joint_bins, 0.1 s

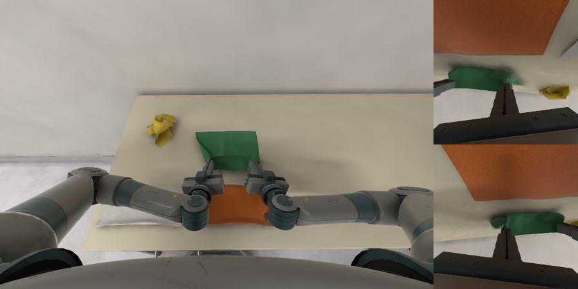R joints 34 44 -93 137 -26 -87 101, 470 -144 863, 84 12 -52, 0 97 22, 2. L joints 41 24 -100 131 -23 -102 103, 468 26 862, 84 -12 -53, 0 97 -22, 2. Torso joints 776. Base. Head 0 55. Camera 126 -1 1490, 57 0 -82, 0 -100 0

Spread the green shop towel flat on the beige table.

126 128 127 128 126 128 128 0 126 128 127 128 126 128 128 0 128 128 128 128 128 128
